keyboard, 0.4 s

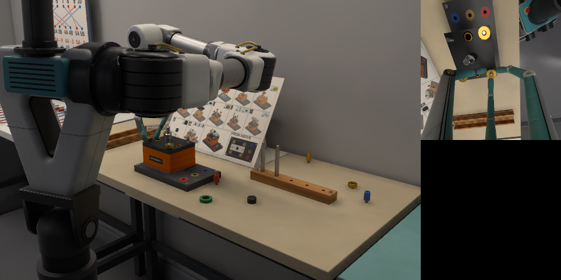R -188 418 1335, 0 100 0, -99 0 -13, 24, tips 0 -19 198, 16 10 199, -15 9 199. Base. Camera 532, 0 31 95, 100 1 0

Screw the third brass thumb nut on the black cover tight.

> r1 q45 x1 thumb 0 1 0
